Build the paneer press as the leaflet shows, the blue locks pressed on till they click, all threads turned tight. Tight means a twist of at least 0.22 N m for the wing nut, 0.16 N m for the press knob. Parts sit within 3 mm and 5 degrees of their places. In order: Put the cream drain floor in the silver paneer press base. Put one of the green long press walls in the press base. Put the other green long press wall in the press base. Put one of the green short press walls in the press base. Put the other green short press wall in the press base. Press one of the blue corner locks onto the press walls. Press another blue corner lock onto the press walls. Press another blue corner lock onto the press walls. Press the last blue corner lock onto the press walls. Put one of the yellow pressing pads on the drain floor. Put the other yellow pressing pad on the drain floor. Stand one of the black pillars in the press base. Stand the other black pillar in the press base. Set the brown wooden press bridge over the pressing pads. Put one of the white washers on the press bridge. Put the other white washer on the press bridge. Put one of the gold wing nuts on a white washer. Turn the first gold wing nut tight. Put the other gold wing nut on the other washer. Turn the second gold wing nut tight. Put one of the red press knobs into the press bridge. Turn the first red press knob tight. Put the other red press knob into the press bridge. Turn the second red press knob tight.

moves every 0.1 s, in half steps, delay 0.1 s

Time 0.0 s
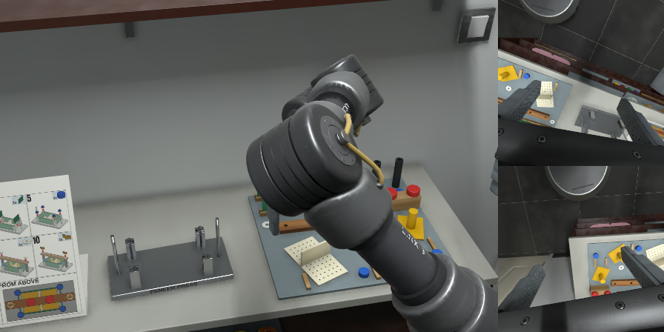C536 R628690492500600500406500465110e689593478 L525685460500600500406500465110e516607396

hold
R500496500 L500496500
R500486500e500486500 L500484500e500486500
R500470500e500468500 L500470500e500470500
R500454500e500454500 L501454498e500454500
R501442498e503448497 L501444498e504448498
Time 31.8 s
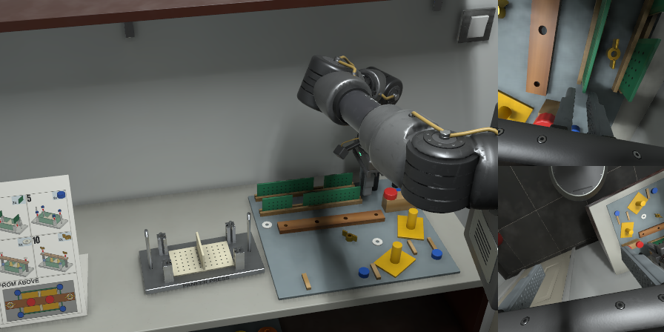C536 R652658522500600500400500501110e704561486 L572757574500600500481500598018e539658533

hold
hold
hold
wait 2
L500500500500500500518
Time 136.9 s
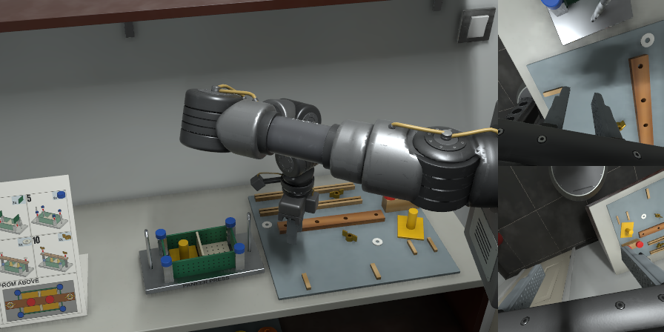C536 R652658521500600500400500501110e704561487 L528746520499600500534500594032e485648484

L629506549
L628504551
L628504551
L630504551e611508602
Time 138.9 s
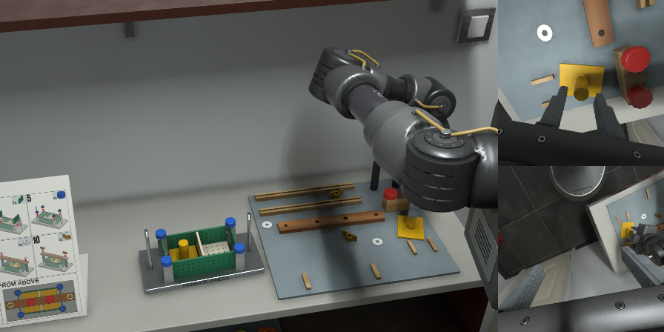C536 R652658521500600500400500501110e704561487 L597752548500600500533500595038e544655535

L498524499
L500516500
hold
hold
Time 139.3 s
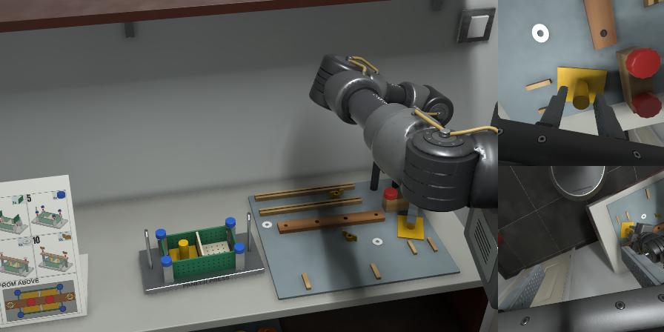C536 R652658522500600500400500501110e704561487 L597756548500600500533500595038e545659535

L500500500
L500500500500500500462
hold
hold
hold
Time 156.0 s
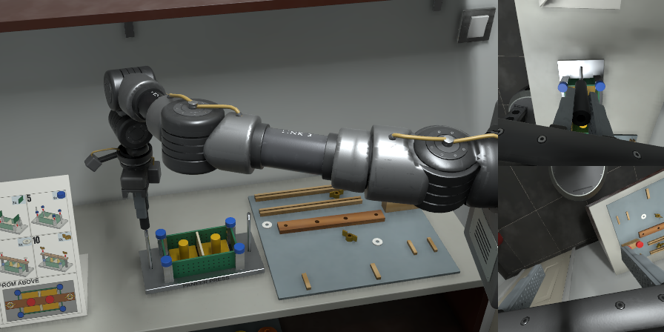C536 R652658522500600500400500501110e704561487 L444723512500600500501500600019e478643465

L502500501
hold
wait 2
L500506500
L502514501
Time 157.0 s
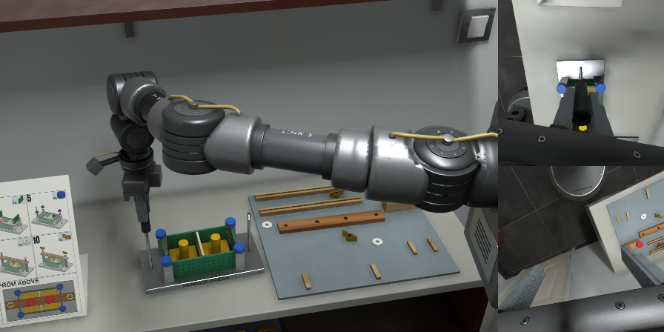C536 R652658522500600500400500501110e704561487 L444726513500600500502500600019e479644466

hold
hold
L500510500
L500522500
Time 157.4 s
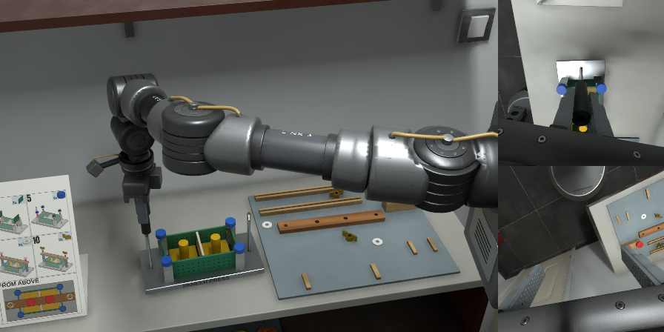C536 R652658522500600500400500501110e704561487 L444727513500600500502500600019e478644465

L500524500
L500518500
hold
hold
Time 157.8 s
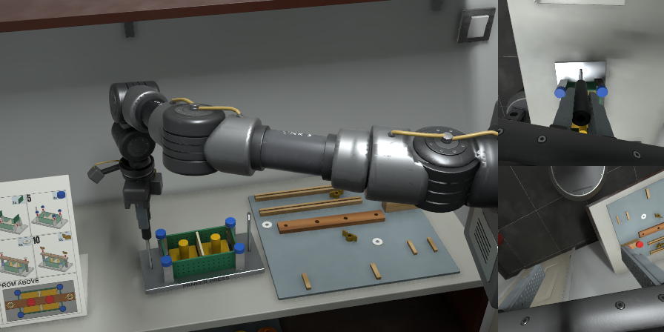C536 R652658522500600500400500501110e704561487 L444731513500600500501500600019e479645466

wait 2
L500500500
L500504500
L500512500
L500524500
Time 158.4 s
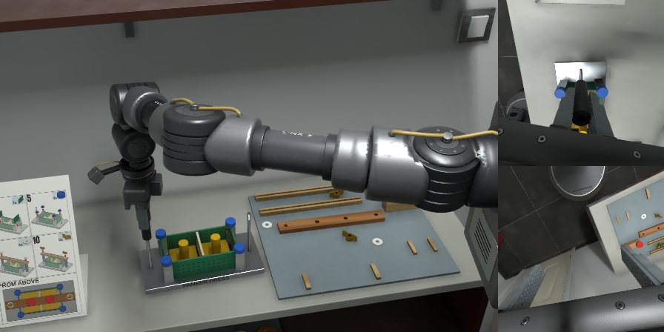C536 R652658522500600500400500501110e704561487 L444731513500600500501500600019e479646466

L500538500e504504508
L502550501e502504513
L502558501e503512516
L500560500
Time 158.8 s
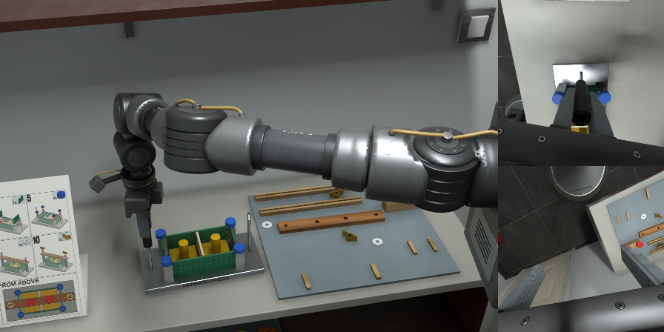C536 R652658521500600500400500501110e704561487 L444739513500600500501500600019e479647469

L500562500
L502556501
L500548500
L500534500
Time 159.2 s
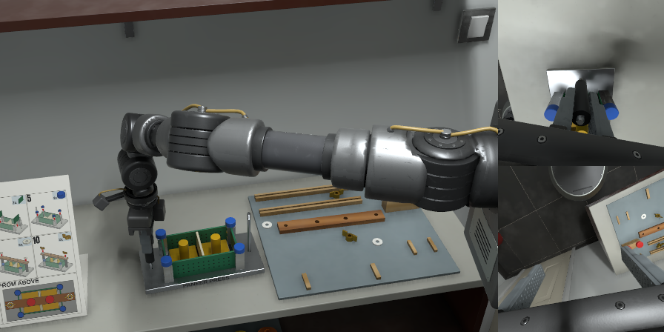C536 R652658522500600500400500501110e704561487 L444749513500600500501500600019e480651471

L500522500
L502510501
L500504500
hold
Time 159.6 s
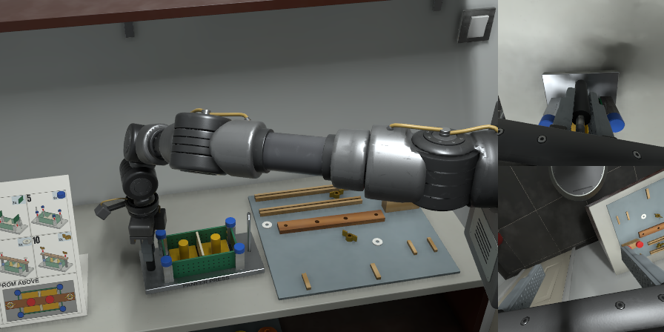C536 R652658521500600500400500501110e704561487 L444754513500600500501500600019e481653473

hold
L500504500500500500512
hold
hold
hold
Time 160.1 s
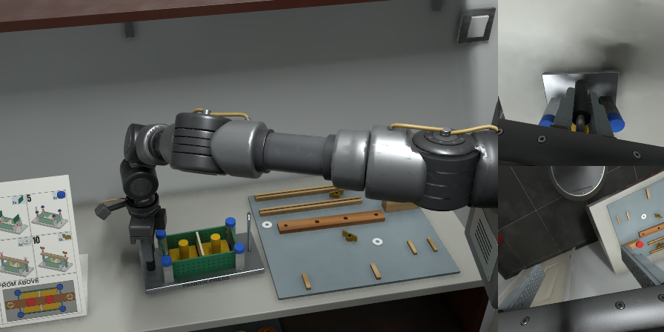C536 R652658521500600500400500501110e704561487 L444754513500600500501500600023e481653473

L500494500
L501468498
L503442499
L503426499
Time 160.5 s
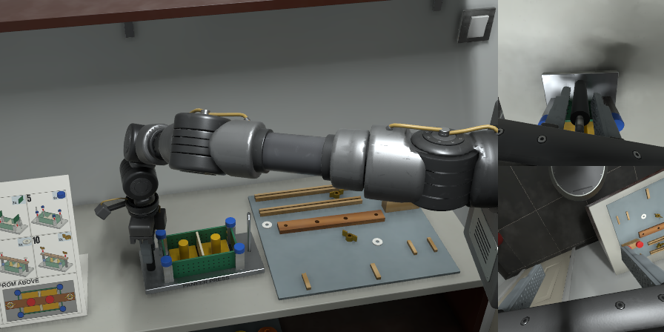C536 R652658522500600500400500501110e704561487 L444753513500600500501500600031e481652472

L504428499
L518444498
L539462497
L575478498
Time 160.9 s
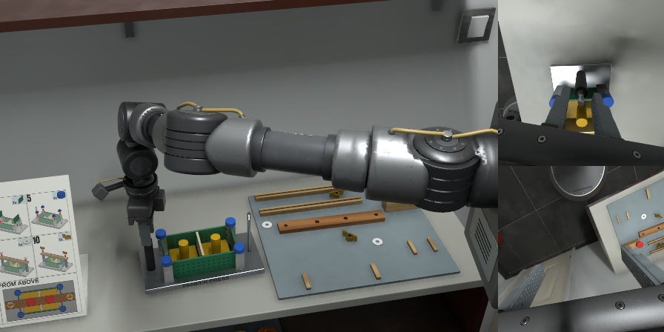C536 R652658521500600500400500501110e704561487 L445740513500600500501500600031e479647467

L606482499
L631482501
L642480505
L647478510
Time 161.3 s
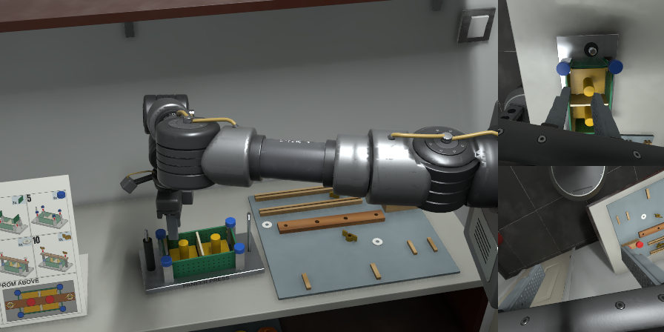C536 R652658521500600500400500501110e704561487 L463736512499600500501500600031e477647457

L647478517501498498500
L645484522
Re502500501 L645492527e513484568
L645500533
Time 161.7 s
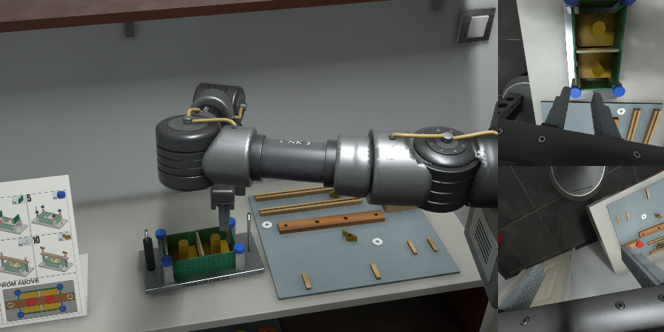C536 R652658521500600500400500501110e704561487 L493732516499600501501499600031e478645462

L643504541
L642518547
L640532553499498497505
L636540560
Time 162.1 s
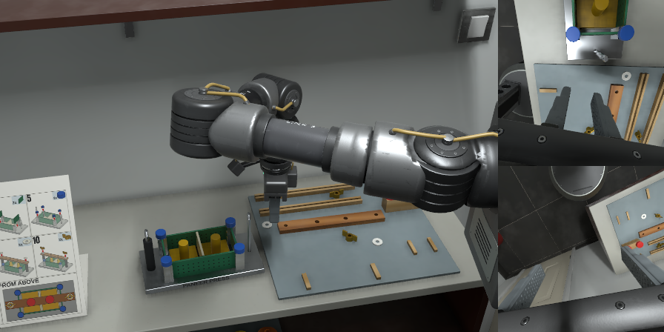C536 R652658521500600500400500501110e704561487 L516733522499600501501499600031e482643478

L631542567e579514637
L628536572e592512633
L626528577500500500500
L621518584
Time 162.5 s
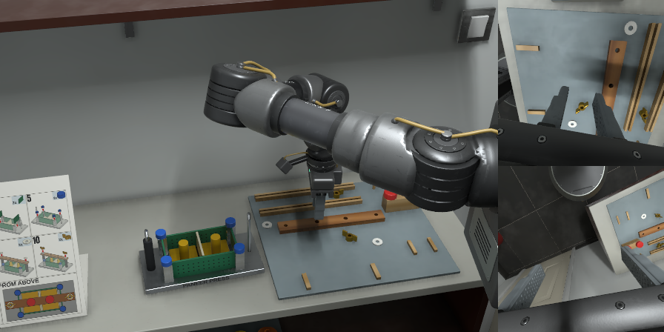C536 R652658522500600500400500501110e704561487 L541741534500600500500500600036e497645503

L615510589
L609502595
L606496598
L604490604
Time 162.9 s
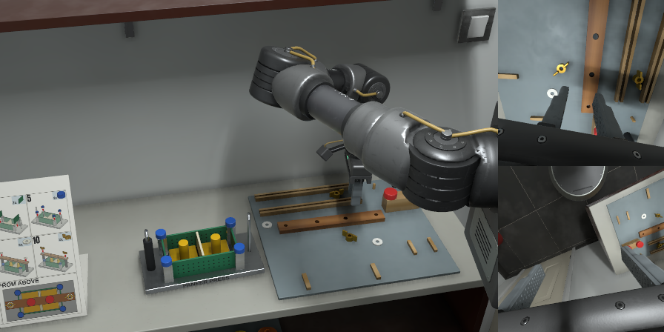C536 R652658522500600500400500501110e704561487 L563743551500600500499500600036e517648523

L599488606e625496560
L593490610500498500500e635494551
Re500500500 L588494613e642500543
L573496601e636508530
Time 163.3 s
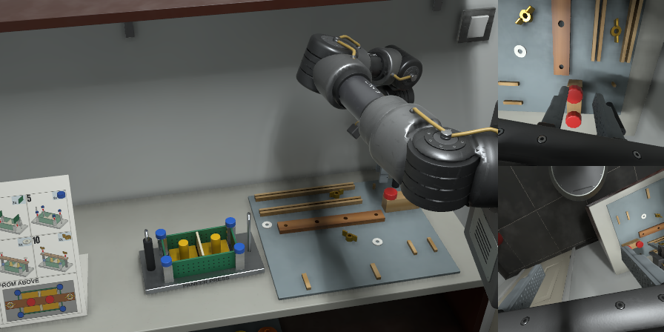C536 R652658522500600500400500501110e704561487 L582742571500600499499501600036e541647535

L556498583e619512516
L535504557e590512508
L521502537
L508502520
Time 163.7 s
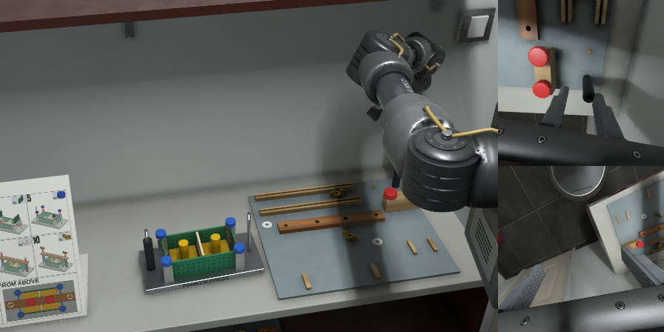C536 R653658522500600500400500501110e704561487 L595741587500600499499501600036e565649539

L502500507
hold
hold
hold
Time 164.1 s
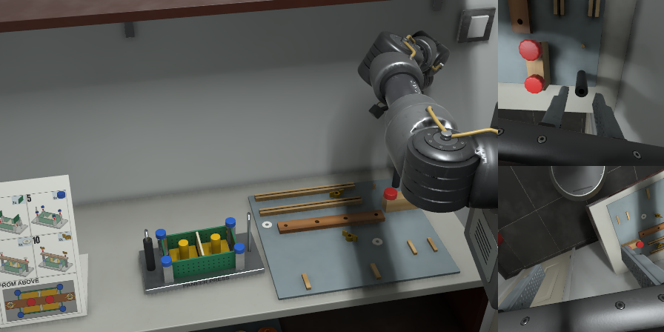C536 R652658522500600500400500501110e704561487 L596742590500600499499501600036e570650539

hold
hold
L498498499
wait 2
L501500498
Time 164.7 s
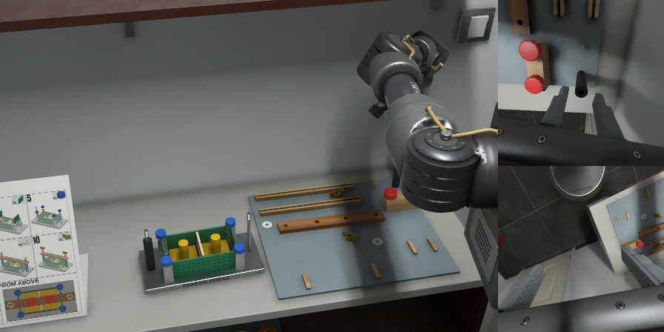C536 R652658522500600500400500501110e704561487 L595742590500600500499500600036e569650539

hold
L500512500
L500532500
L500548500
L500552500
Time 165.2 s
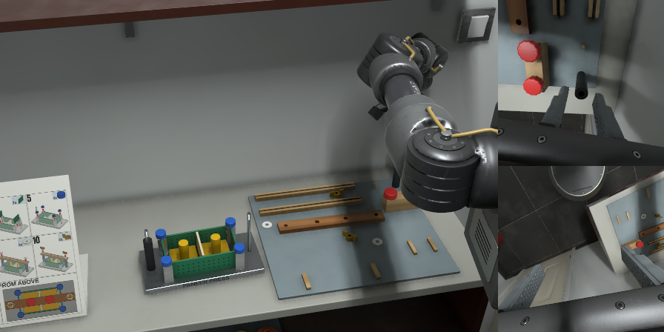C536 R652658521500600500400500501110e704561487 L595744590500600500499500600036e570652539

L500546500
L500540500
L500532500
L500524500
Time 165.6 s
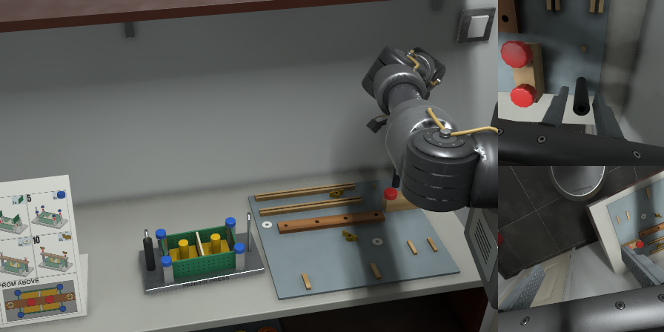C536 R652658522500600500400500501110e704561487 L596754590500600499499501600036e574659538

L500516500
hold
hold
hold
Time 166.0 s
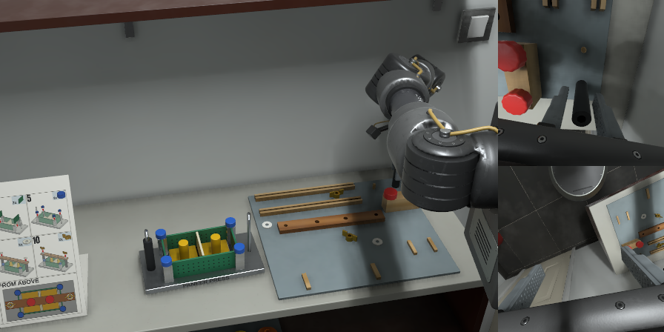C536 R652658522500600500400500501110e704561487 L595757590500600500499500600036e574661538

L500498500503500499464
hold
L498500499500500500500
hold
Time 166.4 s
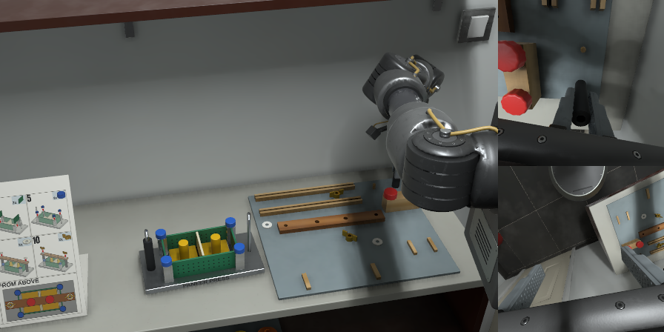C536 R652658522500600500400500501110e704561487 L595756590500600501499499600019e573661538

hold
hold
hold
hold
L500480500
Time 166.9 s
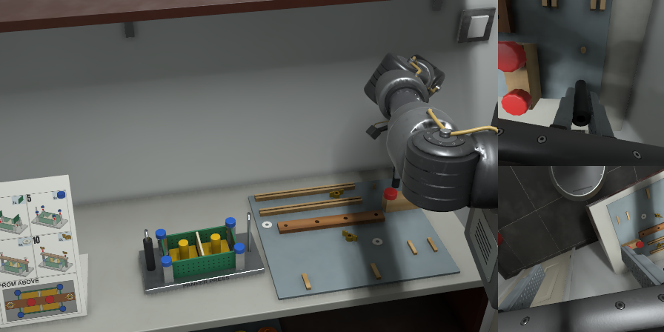C536 R652658522500600500400500501110e704561487 L595756590500600500499500600019e574661538

L500460500
L500458500
L499474496
L487488489
